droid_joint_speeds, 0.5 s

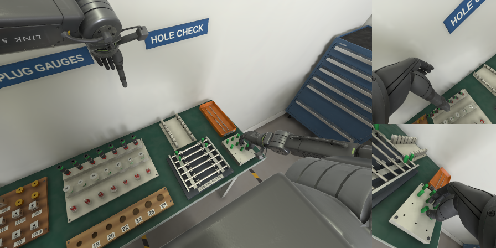R joints -48 67 5 101 33 -12 34, 335 -467 891, 7 1 -100, 100 2 7, 15, tips 12 25 104, 20 53 106, 5 53 105, -8 34 55, -18 33 50. L joints 120 6 -110 85 -95 69 -99, 562 -65 1278, 0 0 -100, -100 0 0, 81, tips 13 10 103, 18 -89 104, 3 -90 105, -11 -90 102, -24 -88 86. Torso joints 893. Base. Head -29 52. Camera 119 -39 1557, 54 -30 -79, -48 -88 0

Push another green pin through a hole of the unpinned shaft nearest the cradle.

[0.16, -0.04, -0.17, -0.09, -0.01, 0.03, -0.03, 0.82, 0.000, 0.000, 0.000, 0.000, 0.000, 0.000, 0.000, 0.000, 0.000, 0.000, 0.000, 0.000, 0.000, 0.000, 0.000, 0.00, 0.00, 0.00, 0.00, 0.00, 0.00, 0.00, 0.00, 0.000, 0.000, 0.000, 0.000, 0.000, 0.000, 0.000, 0.000, 0.000, 0.000, 0.000, 0.000, 0.000, 0.000, 0.000, 0.000, 0.000, 0.000, 0.000, 0.00, 0.00]
